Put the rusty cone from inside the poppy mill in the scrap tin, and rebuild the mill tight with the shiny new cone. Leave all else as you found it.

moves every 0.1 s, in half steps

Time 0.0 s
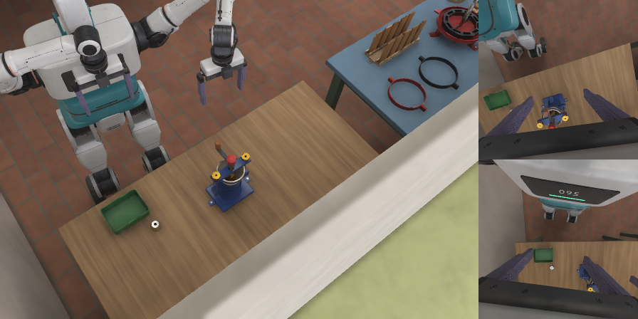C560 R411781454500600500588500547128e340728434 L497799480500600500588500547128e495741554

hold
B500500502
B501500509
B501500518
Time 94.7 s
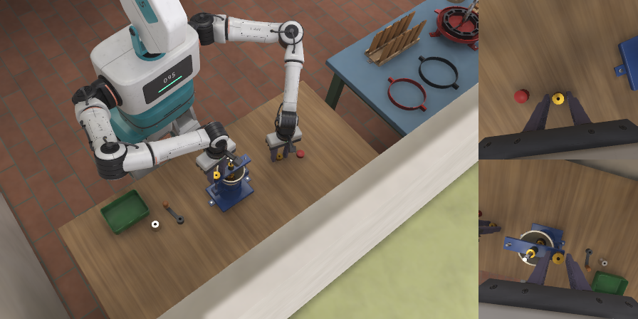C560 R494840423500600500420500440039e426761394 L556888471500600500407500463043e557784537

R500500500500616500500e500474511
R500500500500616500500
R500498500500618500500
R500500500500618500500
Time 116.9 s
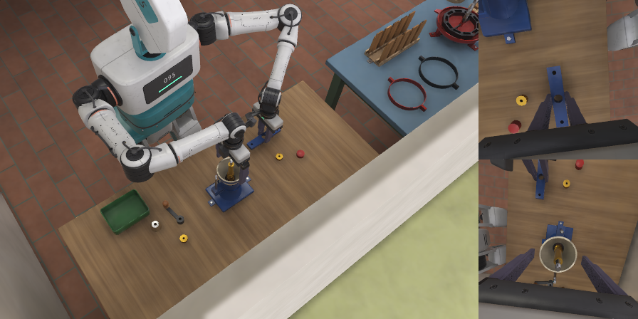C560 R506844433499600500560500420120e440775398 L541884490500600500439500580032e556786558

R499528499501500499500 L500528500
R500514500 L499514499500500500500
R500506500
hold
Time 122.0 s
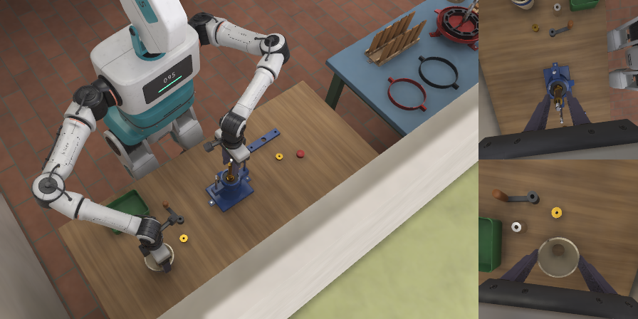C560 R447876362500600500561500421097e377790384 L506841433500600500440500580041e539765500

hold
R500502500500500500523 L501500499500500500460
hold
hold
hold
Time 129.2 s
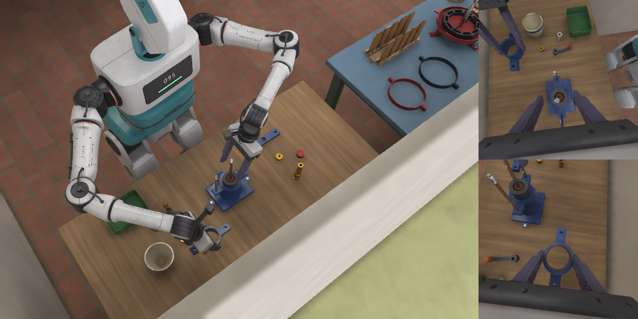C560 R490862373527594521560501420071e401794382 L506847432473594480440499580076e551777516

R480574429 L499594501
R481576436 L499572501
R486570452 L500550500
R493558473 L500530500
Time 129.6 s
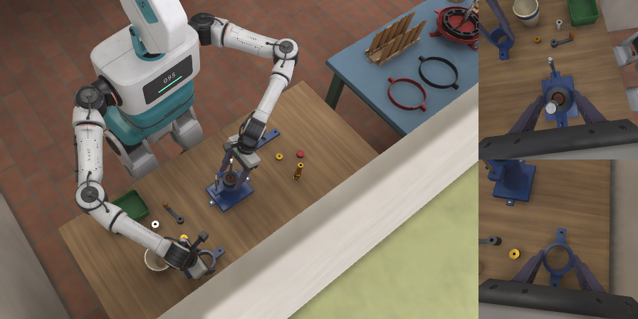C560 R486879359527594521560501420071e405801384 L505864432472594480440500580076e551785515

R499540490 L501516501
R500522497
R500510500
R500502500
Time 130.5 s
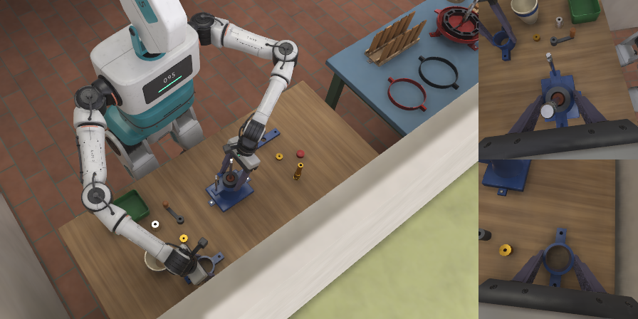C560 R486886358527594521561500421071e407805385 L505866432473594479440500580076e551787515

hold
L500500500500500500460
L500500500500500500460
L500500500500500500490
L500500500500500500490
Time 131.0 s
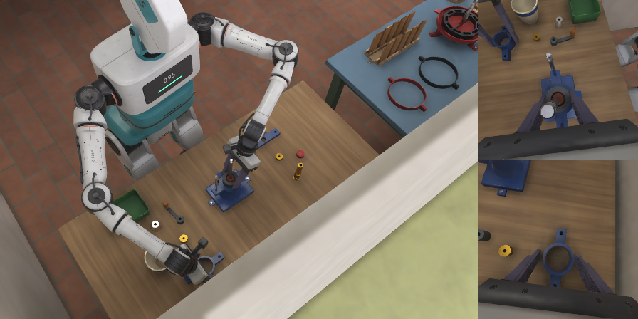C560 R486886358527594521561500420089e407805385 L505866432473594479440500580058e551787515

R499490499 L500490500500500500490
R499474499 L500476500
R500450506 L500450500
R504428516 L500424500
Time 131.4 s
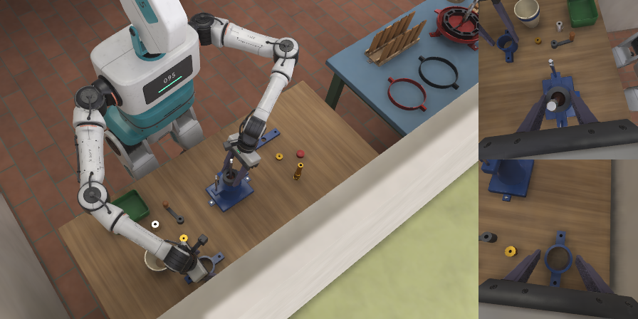C560 R486878358527594521560500420089e405802384 L506858432473594479440500580058e551784515

R509418531500500500497e479456490 L501406499
R514422554 L500400500
R520428571501500501494 L500398500e493448504
R520432576 L500396500e492448503
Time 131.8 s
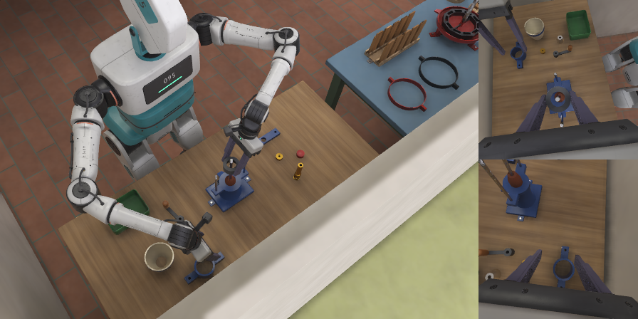C560 R490861371527594520560500420083e401793382 L506836432473594480440500580058e551774517

R521434581501500499497 L501402501e492456503
R521436581 L504414504e493464507
R523436579501500501496 L521432515e499474518
R524436581 L548454534e510488541
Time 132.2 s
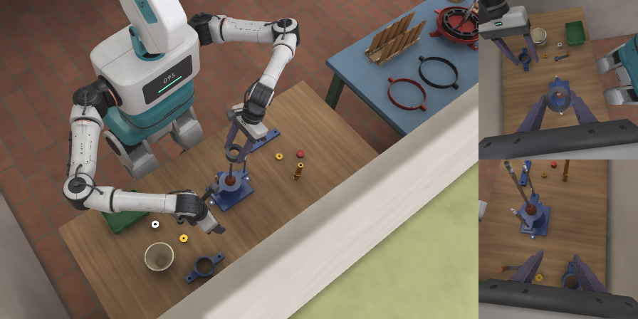C560 R495847389527594520560500420076e401787382 L509819435473594480440500580058e549766519

R524438583500498500496 L567472549e519500561
R524438583 L575482558e520508568
R523438582503500500497 L579488562e517510568
R523438582 L581492561e513512566
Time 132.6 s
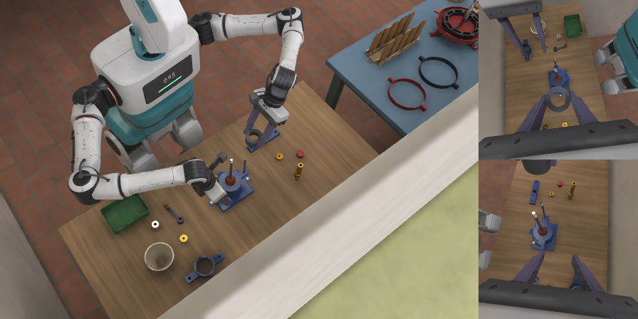C560 R500833407527594520560500420069e407780383 L526815448473594479440500580058e554767533

R524442583500500500496 L581496561e509512562
R524446586500500500500 L582496562e506512559
R524464586 L582498562e504514555
R521494581 L581502561e502514549
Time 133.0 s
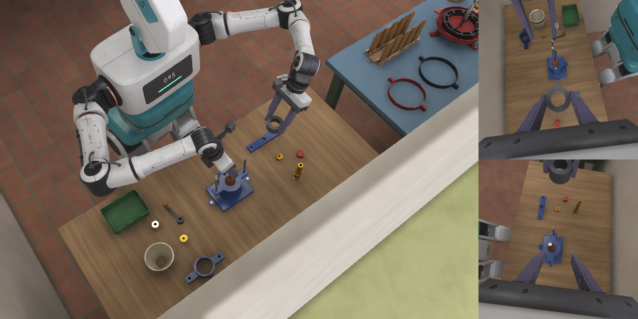C560 R505823426527594520560500420065e416773386 L544815461473594479440500580058e555770547

R519530564501500499496 L574510556e500514542
R511568540 L562516548e500514534
R504592518 L545518534
R500602506 L526520517
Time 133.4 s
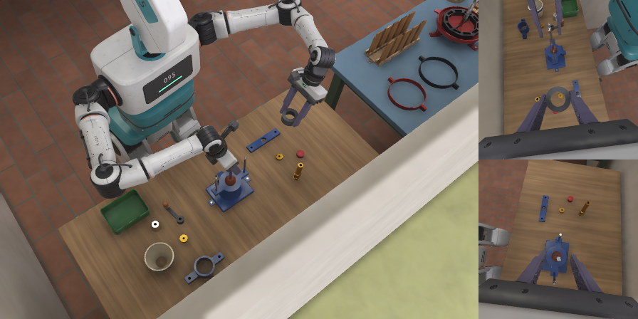C560 R507839434527594520560500420061e421777387 L557819471472594480440500580058e555773555

R500604500 L510514507
R499602499
R500588500
R500568500
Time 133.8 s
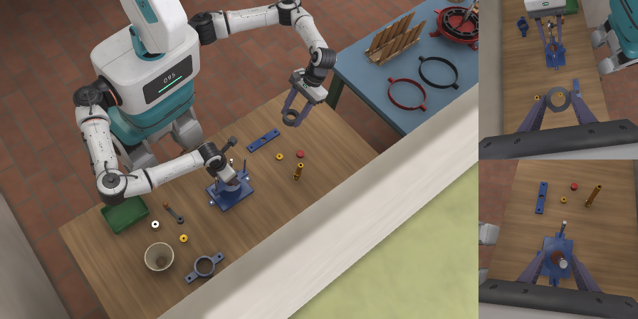C560 R507860434527594521560500420061e422788387 L557820471473594480440500580058e555774556

R500546500
R499528499
R500514500
hold
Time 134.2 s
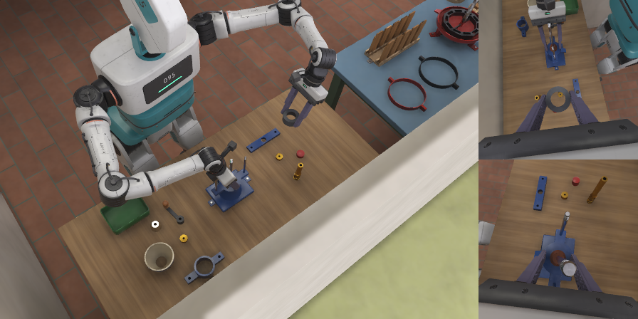C560 R507866434528594521560500420061e422792387 L557820471473594480440500580058e555774555

R500500500
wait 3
R500500500500500500460
R500500500500500500460
R500500500500500500460
hold
R500500500500500500460
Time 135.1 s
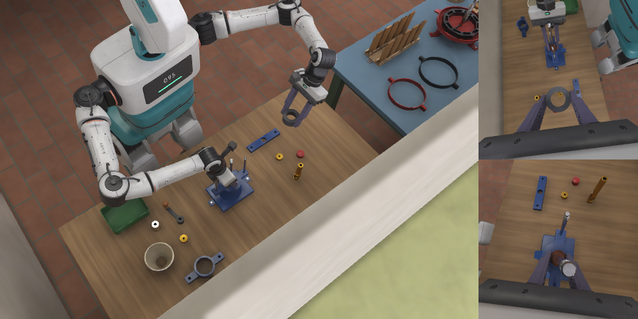C560 R507866434528594521560500420037e422792387 L557820471473594480440500580058e555774555

R500500500500500500490
R500490500500500500490
R500474500500500500490
R500450500
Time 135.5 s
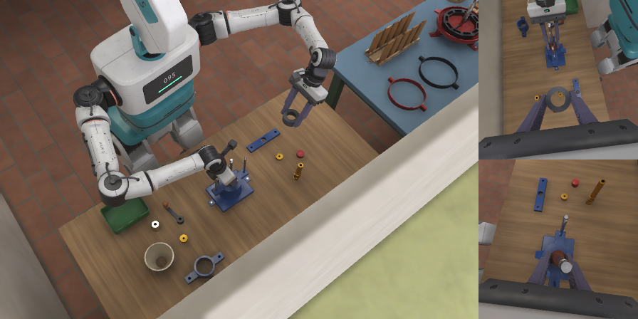C560 R507862434527594521560500420037e422791387 L557820471473594480440500580058e555774555

R500422500e499456499 Le500502500
R500404500e497446500
R500396500
R500396500
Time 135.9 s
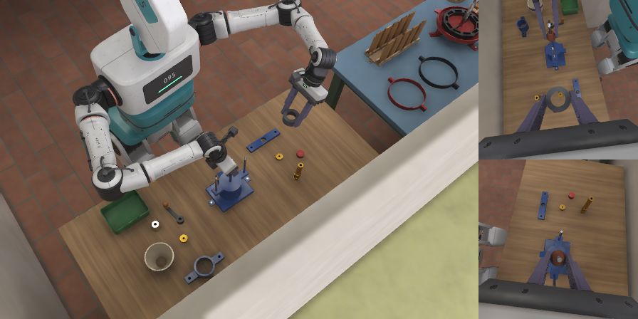C560 R507841434528594521560500420038e421781387 L557820471473594480440500580058e555774555

R500396500
R499400499
R497408500
R482436496500496500500
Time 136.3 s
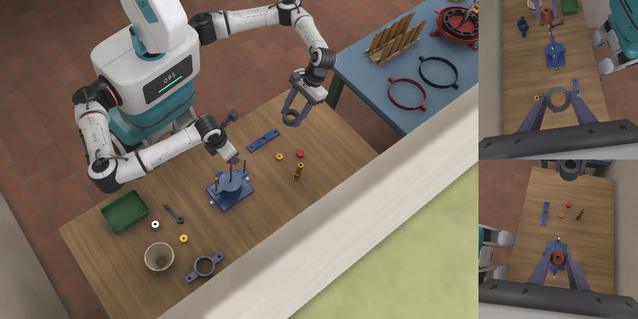C560 R507820433528594521560500420037e421771388 L557820471473594480440500580058e555774555

R455474489500494500500
R429506480500490500500
R414526476500486500500
R408538476501484501500e411526479
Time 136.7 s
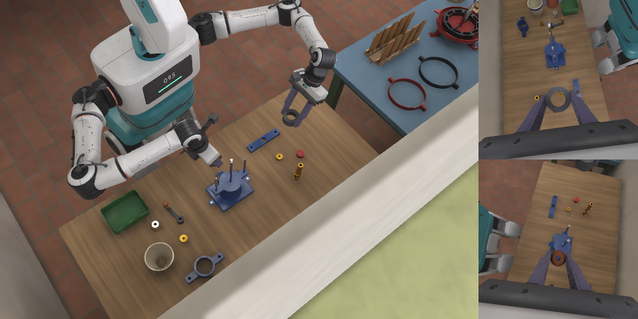C560 R493821430527594522566499425037e408773384 L557820471473594480440500580058e555774555

R407544478501482501500
R408546476500480503500
R408546476499480501500
R408546476499478501500
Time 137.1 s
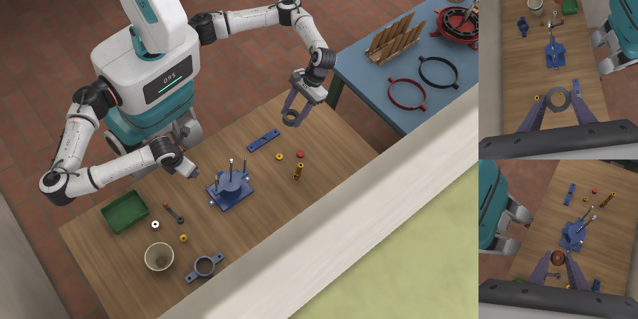C560 R470833424523594526577499436037e387781382 L557820471473594480440500580058e555775555

R408546476501478501500
R408546476501478501500
R408546476499478501500
R408546476499476501500
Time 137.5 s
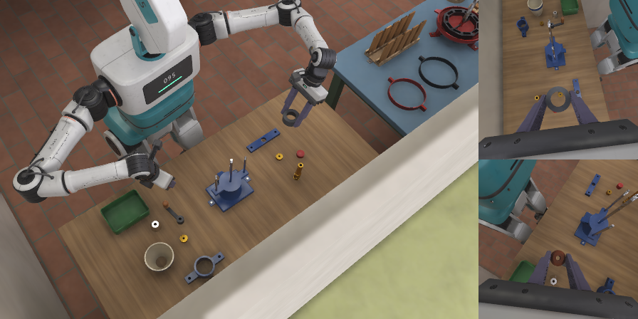C560 R450843418517594530587499451037e366787387 L557820471473594480440500580058e555775555

R408546476500478503500
R408546476500478503500
R408546476500478500500
R408548476500480500500
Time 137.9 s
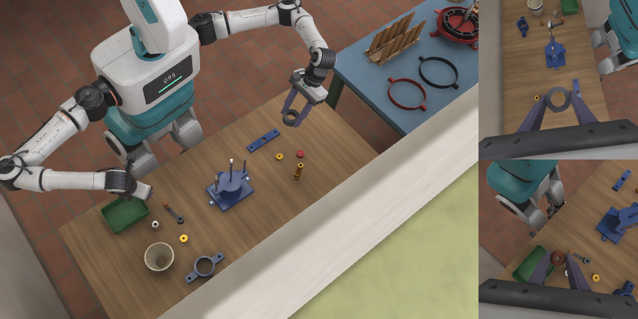C560 R429854413512594533594500466037e348789397 L557820471473594480440500580058e555775555

R411550476499482501500
R421552478499486501500
R431554482500488500500
R449546486500490500500
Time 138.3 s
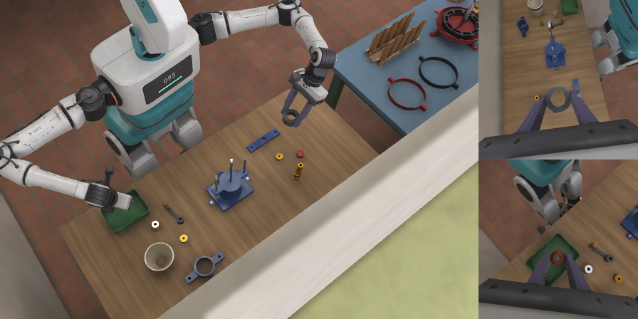C560 R412866409509594534597500476037e337787407 L557820471473594480440500580058e555775555

R475534492499494501500
R490520496
hold
hold
hold
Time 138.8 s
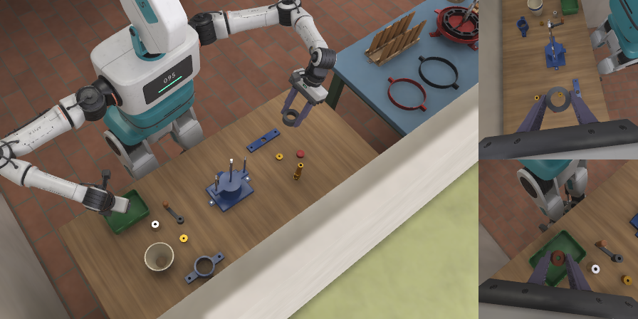C560 R410870408508594533597500477037e336787408 L557820471473594480440500580058e555774555

hold
hold
R500512500
R501528501
R501546501
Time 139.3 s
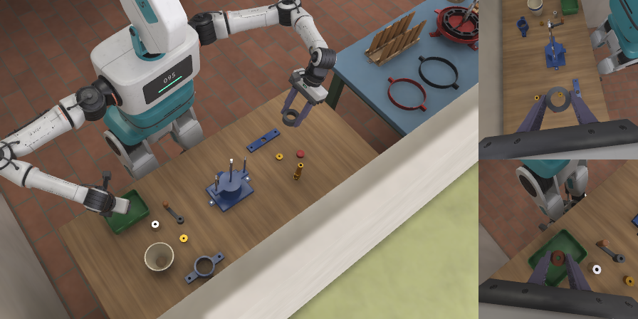C560 R410873408508594533597500477037e337787407 L557820471473594480440500580058e555774555

R500558500
R500552500
R500538500
R500524500
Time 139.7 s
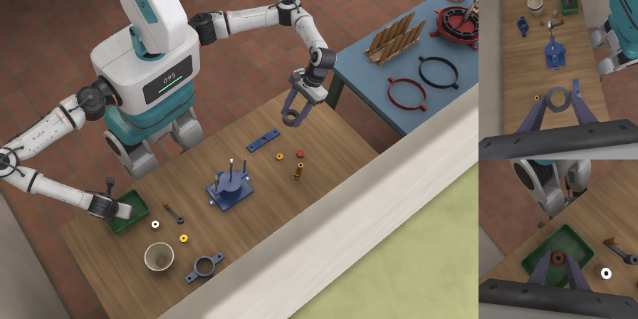C560 R410884408508594533597500477037e340789404 L557820471473594480440500580058e555774555

R500516500500500500514
R500512500
hold
hold
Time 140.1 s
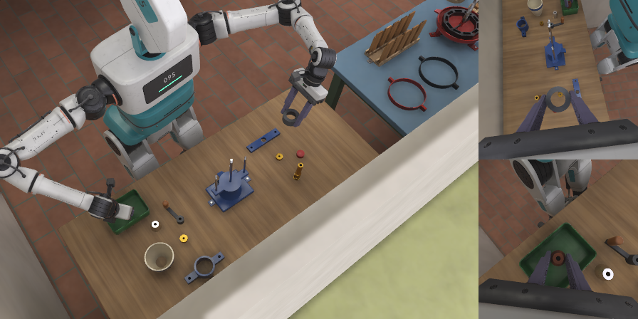C560 R410885408508594533597500477046e340789404 L557820471473594480440500580058e555774555

hold
hold
R500496500
R500482500
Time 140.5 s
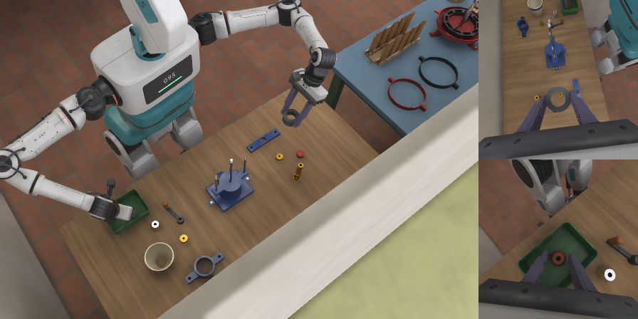C560 R410886408507594533597500477051e340790403 L557820471473594480440500580058e555775555

R500462500
R503442500500498500500
R510432496500492500503
R534442486500480500500
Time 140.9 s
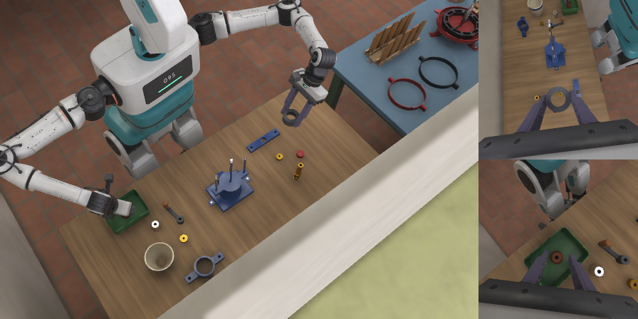C560 R412875408507594533598500480051e338788405 L557820471473594480440500580058e555774555

R562458474500468500507
R582476466501458501500e596518423
R590490463500452500503e614512425
R586504464500456500500e613512440
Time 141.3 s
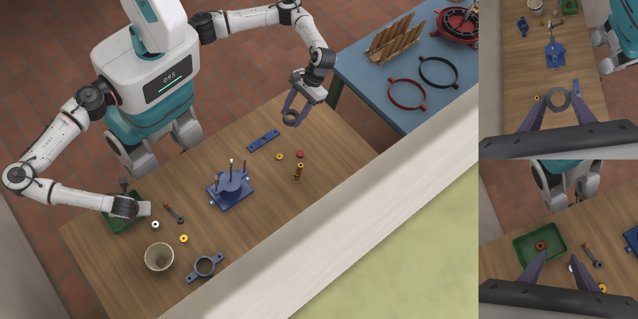C560 R428868401497594534600500510061e358791391 L557820471473594480440500580058e555774555

R572516470500464500500e597514459
R545524480499478499500
R521524490499490499500
R506516497499496499500
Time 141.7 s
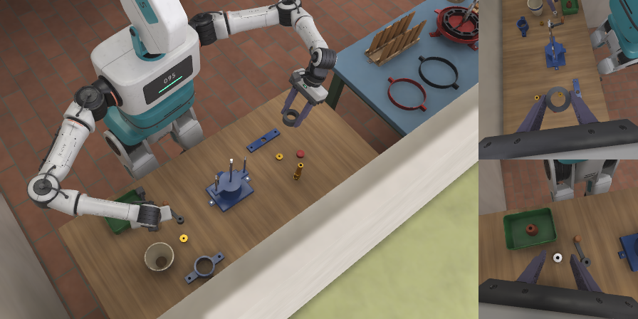C560 R439873396490594533596500529061e373794385 L557820471473594480440500580058e555775555

hold
hold
hold
hold
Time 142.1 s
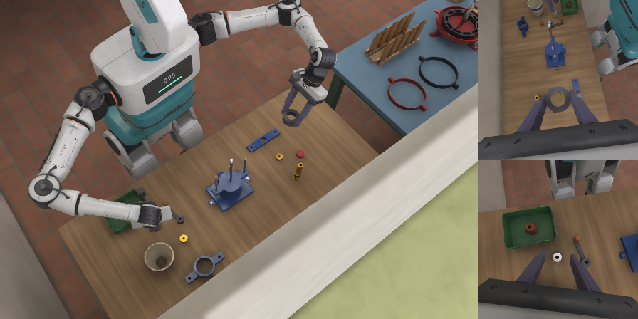C560 R439873396490594532596500529061e373794385 L557820471473594480440500580058e555775555

R499516501
R499534501
R499550501
R499556501
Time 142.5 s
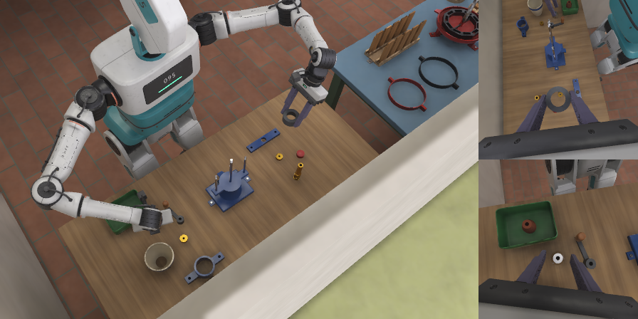C560 R439882397490594533596500529061e374797385 L557820471473594480440500580058e555775555

R500544500
R500526500
R500512500500500500500
hold
